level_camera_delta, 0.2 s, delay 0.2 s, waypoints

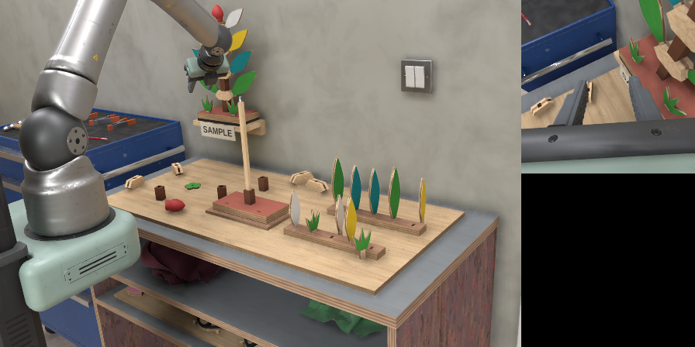R -197 306 1644, -33 64 69, 90 0 44, 46. Base. Camera 593, -3 33 94, 100 8 0

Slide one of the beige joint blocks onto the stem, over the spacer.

R448573534500506500500
